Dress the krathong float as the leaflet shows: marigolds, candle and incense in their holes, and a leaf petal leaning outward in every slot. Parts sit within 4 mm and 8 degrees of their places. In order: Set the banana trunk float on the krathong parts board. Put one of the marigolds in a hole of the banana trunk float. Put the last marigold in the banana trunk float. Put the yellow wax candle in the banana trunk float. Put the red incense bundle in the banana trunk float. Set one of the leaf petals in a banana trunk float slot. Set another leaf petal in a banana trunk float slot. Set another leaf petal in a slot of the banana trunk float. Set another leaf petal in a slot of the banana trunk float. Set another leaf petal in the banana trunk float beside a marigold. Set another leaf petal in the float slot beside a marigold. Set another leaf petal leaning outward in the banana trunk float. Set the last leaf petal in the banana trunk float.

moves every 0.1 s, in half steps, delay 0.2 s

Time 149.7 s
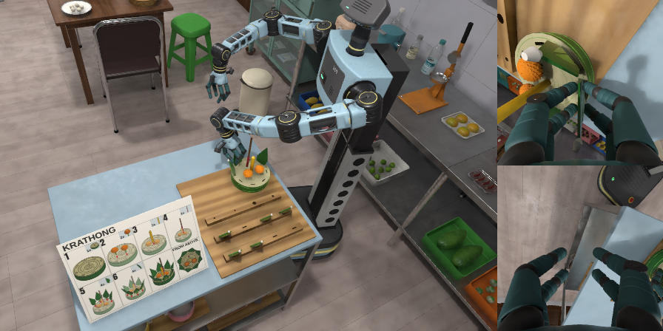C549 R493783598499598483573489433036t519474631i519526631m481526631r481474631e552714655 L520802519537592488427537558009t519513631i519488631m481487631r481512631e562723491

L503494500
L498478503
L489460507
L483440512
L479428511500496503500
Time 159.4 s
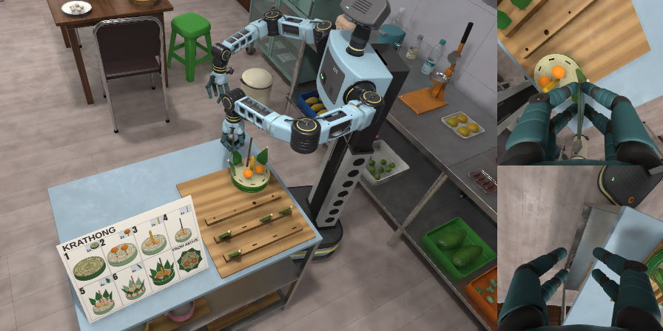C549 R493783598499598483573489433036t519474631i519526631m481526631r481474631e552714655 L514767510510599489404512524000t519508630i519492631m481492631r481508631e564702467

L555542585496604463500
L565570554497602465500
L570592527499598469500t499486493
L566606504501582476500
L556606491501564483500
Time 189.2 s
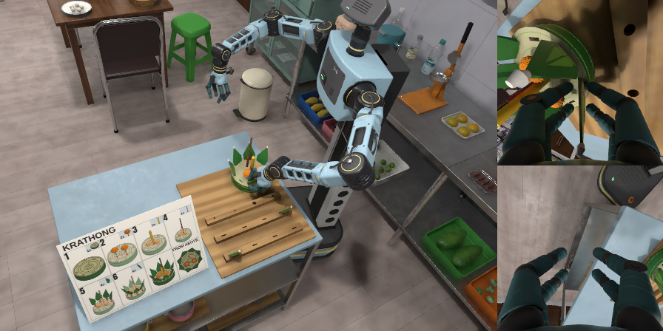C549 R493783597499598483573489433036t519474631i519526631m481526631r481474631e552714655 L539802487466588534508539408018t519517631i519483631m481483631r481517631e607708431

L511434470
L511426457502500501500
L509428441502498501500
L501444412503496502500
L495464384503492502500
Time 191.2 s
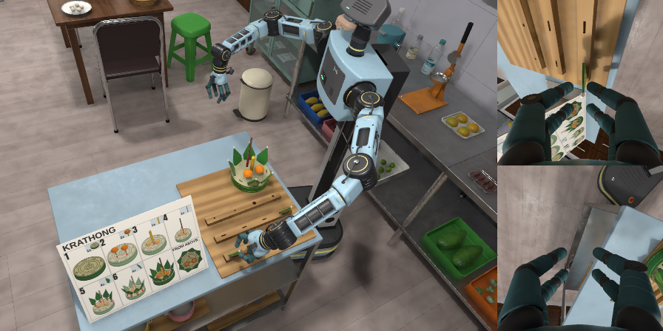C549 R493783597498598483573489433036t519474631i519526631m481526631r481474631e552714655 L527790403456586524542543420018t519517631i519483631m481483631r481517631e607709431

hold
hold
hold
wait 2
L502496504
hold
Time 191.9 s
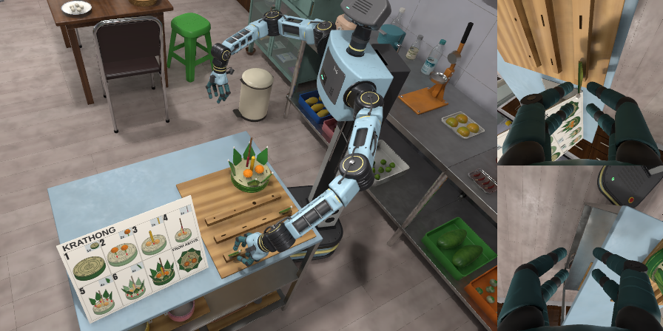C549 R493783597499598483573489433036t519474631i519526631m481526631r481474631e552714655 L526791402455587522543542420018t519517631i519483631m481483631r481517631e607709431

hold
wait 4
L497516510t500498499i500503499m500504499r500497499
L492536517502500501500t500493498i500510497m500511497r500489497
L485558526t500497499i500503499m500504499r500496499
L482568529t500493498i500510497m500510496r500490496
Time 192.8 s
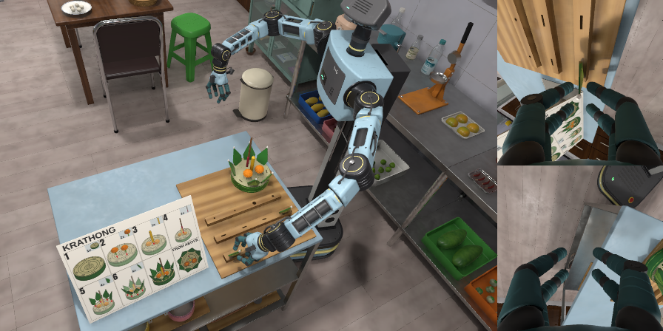C549 R493783597498598483573489433036t519474631i519526631m481526631r481474631e552714655 L526794404455587522543543420012t519514630i519486630m481486630r481514630e606711431

L482566529t500502502i500497502m500496502r500504502
L487554523499500502500t500503502m500496502r500504502
L493534515m500494502
Lm500497501
hold
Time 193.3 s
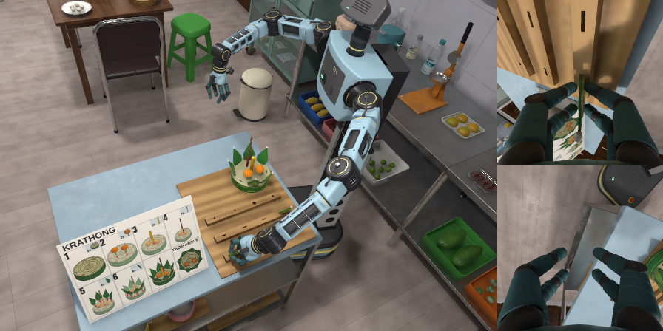C549 R493783597499598483573489433036t519474631i519526631m481526631r481474631e552714655 L522806408455586523542544420011t519514631i519487631m481487631r481513631e599719436

hold
hold
Lt500494500i500505500m500505500r500495500
hold
Lt500494500i500505500m500505500r500495500
Lt500498500m500505500r500495500
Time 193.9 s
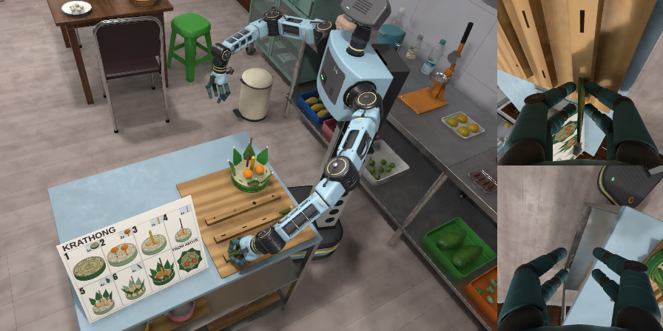C549 R493783597499598483573489433036t519474631i519526631m481526631r481474631e552714655 L522807408454586523542543420006t519510632i519489631m481488631r481511631e599719436

Li500500499m500501500r500495500
Lt499495498i500506498m500505498r500495498
Lt499488495i500516493m500515493r500487493
Lt500483491i500525487m500524486r500479487
Lt500482490i500527485m500526485r500477486
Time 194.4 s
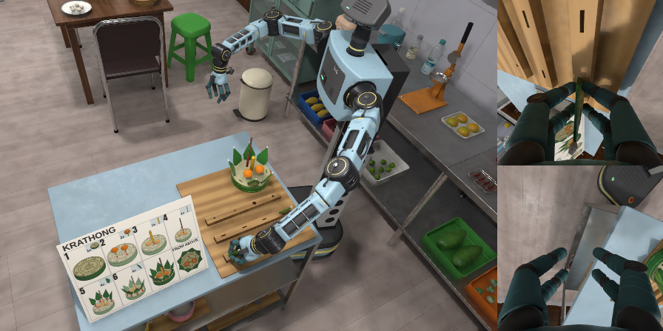C549 R493783597499598483573489433036t519474631i519526631m481526631r481474631e552714655 L522807408454586523542543420002t519508632i519490631m481490631r481508631e599719436

Li500526485
hold
hold
L503482502
L504466501
L504450501
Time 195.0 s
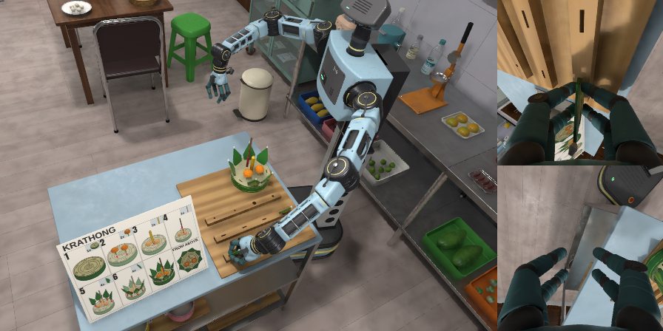C549 R493783597499598483573489433036t519474631i519526631m481526631r481474631e552714655 L522806408455586523542543420001t519507631i519490631m481491631r481507630e599719436

L506442502497504500500
L509444515490516503500
L513448528479534507500
L522450550467556510500
L526448567454576512500
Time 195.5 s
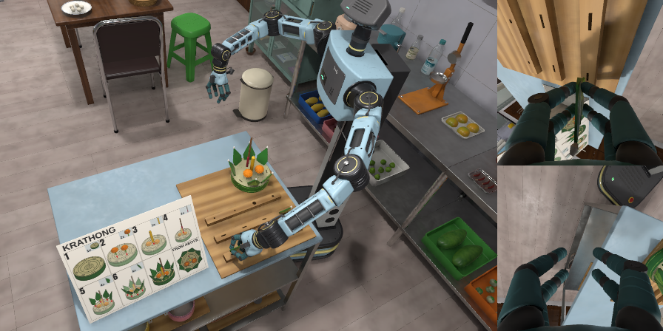C549 R493783597499598483573489433036t519474631i519526631m481526631r481474631e552714655 L523796410455587522536539415001t519507631i519490631m481491631r481507630e606710431

L530446582448590515500
L530446588445598515500
L528448591443602514500
L528452591442604513500t500484492
L525456591443606511500
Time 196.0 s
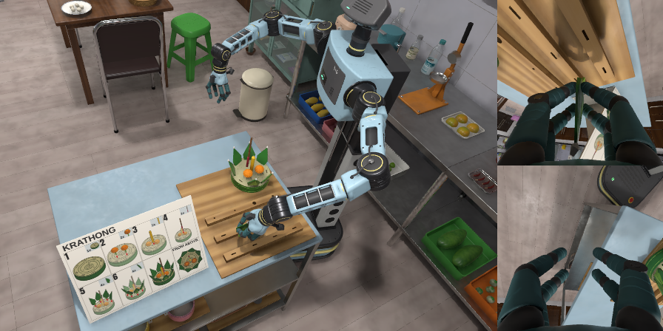C549 R493783597499598483573489433036t519474631i519526631m481526631r481474631e552714655 L529786425458590516476506403001t519507631i519490631m481491631r481507630e620703428

L524460593444606509500
L519462592445608508500
L518466593447608506500
L516468592448608505500e490490500
L515472594449608503500e480490499
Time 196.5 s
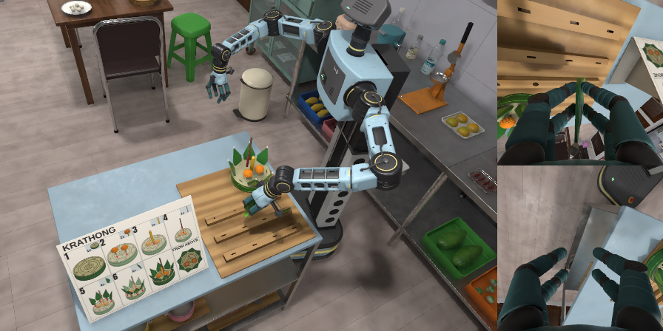C549 R493783597499598483573489433036t519474631i519526631m481526631r481474631e552714655 L533778444462592509417470452001t519507631i519490631m481491631r481507630e626702427

Re497498498 L517474595449608503500e472488500
L518480596449608500500
L520482597450606499500
L523486597448606497500
L529490599450606496500
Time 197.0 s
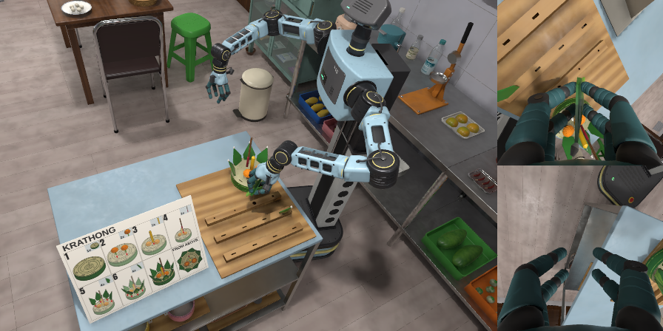C549 R493783597498598483573489433036t519474631i519526631m481526631r481474631e552713655 L536773463465594502413467536001t519507631i519490631m481491631r481507630e621700428

Re498498499 L536492600449606493500e428484514
L542498602449606490500e414478521
L546502600449606487500
L550510598448604485500
L552516595448604482500
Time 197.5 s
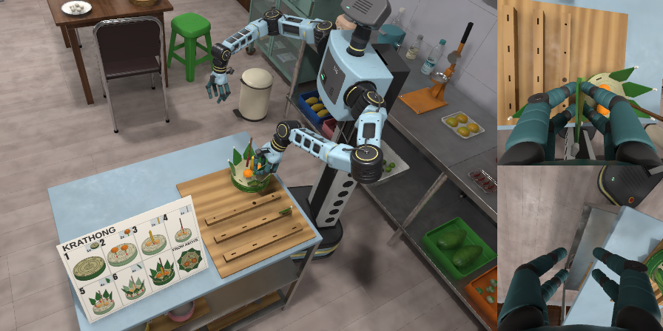C549 R493783597499598483573489433036t519474631i519526631m481526631r481474631e552713655 L543771483468594492465496594001t519507631i519490631m481491631r481507630e606696431

L552522589446604481500
L547530583448604479500e376484583
L543538572447604476500
L534546563449604475500
L526554551449604475500
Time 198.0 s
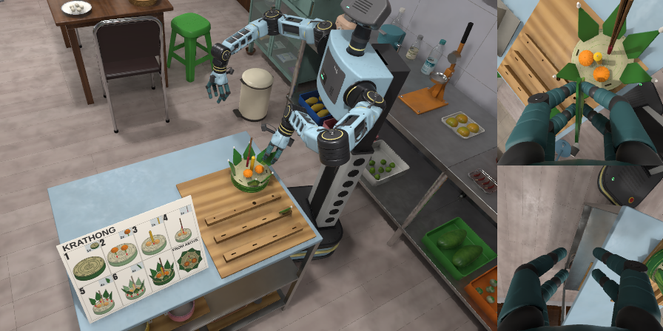C549 R493783597499598483573489433036t519474631i519526631m481526631r481474631e552713655 L552777501470593479539532586001t519507631i519490631m481491631r481507630e581694445

L519560540451600474500
L510562529457588477500
L507560521465574480500
L503554512476552486500
L502544507485532490500
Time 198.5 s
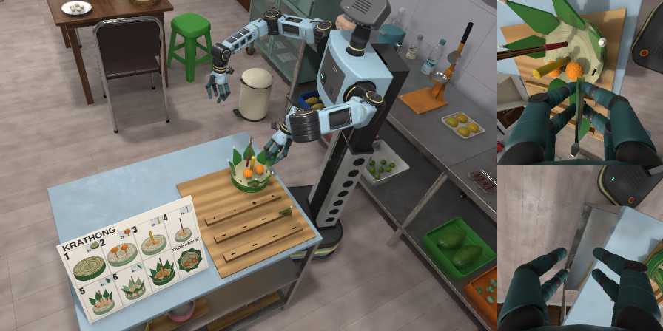C549 R493783598499598483573489433036t519474631i519526631m481526631r481474631e552713655 L556789510468589468587541527001t519507631i519490631m481491631r481507630e565696465

L502530501494516495500
hold
hold
hold
hold
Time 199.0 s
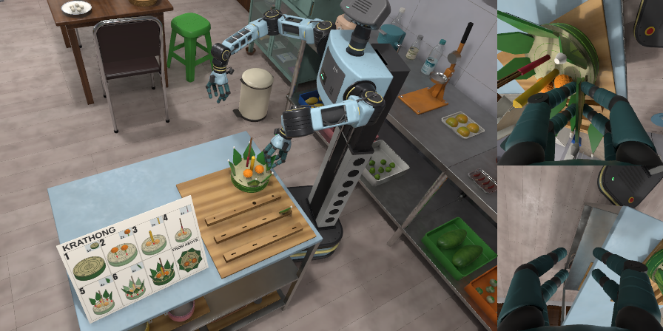C549 R493783598499598483573489433036t519474631i519526631m481526631r481474631e552713655 L555795511467588466592538511001t519507631i519490631m481491631r481507630e563699470

hold
hold
L504500495
hold
hold
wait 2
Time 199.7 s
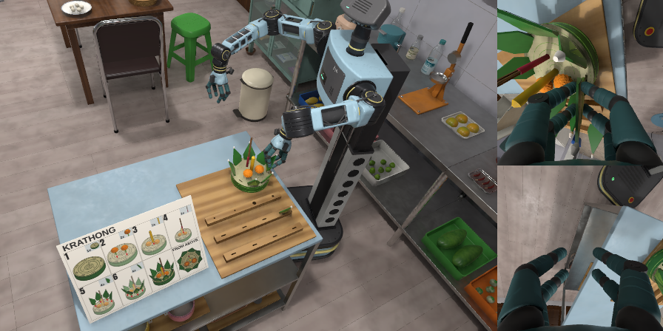C549 R493783598499598483573489433036t519474631i519526631m481526631r481474631e552713655 L556795510467588467592538511001t519507631i519490631m481491631r481507630e563699470

Lt500485493m500525485
hold
Li500527484
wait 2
L503500500499502502500
L504504498497506500500
L506508499
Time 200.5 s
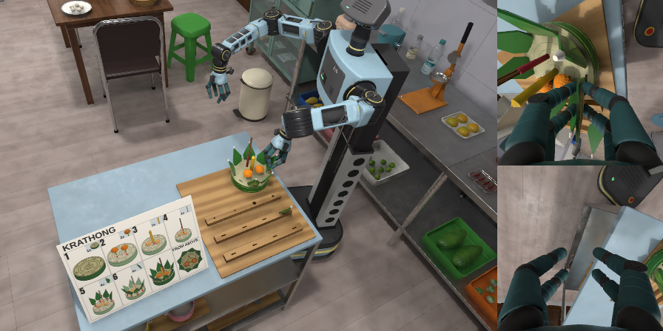C549 R493783598499598483573489433036t519474631i519526631m481526631r481474631e552713655 L556795510467588467592538511001t519508631i519491631m481492631r481507631e563699470

L504512498
L504514498500502500500
L501516498
L503514500
L503514500
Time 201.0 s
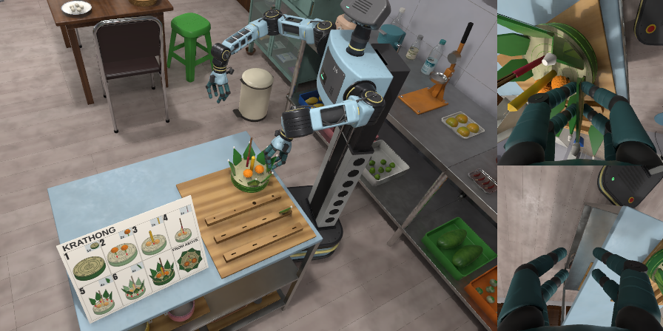C549 R493783598499598483573489433036t519474631i519526631m481526631r481474631e552713655 L556797510466588466592538508001t519508631i519491631m481492631r481507631e562701471

L503514500
L501514498
L501514498
L501514498
L504512498
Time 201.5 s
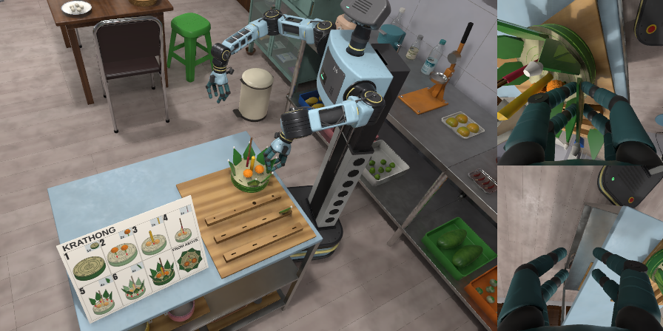C549 R493783598499598483573489433036t519474631i519526631m481526631r481474631e552713655 L556800510466588466592538508001t519508631i519491631m481492631r481507631e562703472

hold
hold
hold
Lt500489495i500519490m500518490r500483491
Lt500497499i500506498m500505498r500495498
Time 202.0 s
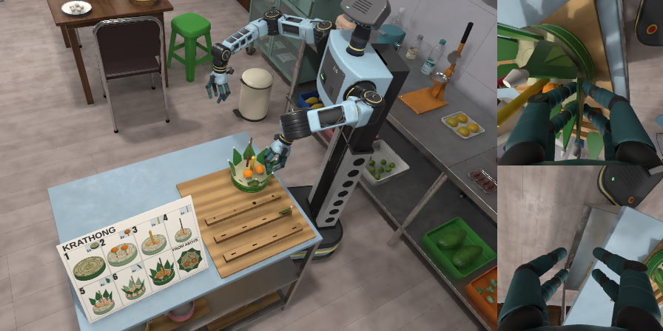C549 R493783598499598483573489433036t519474631i519526631m481526631r481474631e552713655 L556802510466588467592538508001t519508631i519491631m481492631r481507631e562704472

Lt500501500i500499500m500499500r500501500
Lt500503500i500497500m500497500r500503500
L501500498t500506500i500495500m500495500r500505500
Lt500509500i500492500m500491500r500509500
Lt500507500i500495500m500494500r500507500
Lt499503500m500497500
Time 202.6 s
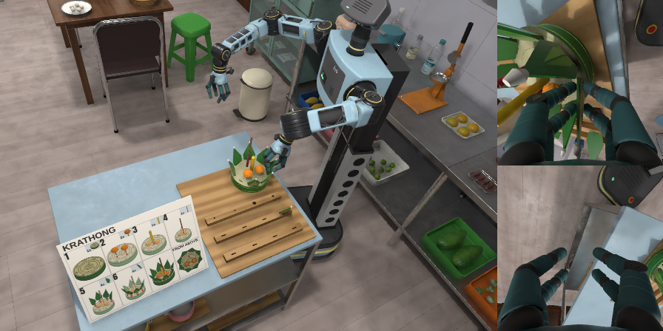C549 R493783598499598483573489433036t519474631i519526631m481526631r481474631e552713655 L556802510466588467592538508010t519513631i519486631m481487631r481511631e562704472

hold
hold
L503496500
L509480502
L518462504
L526440505
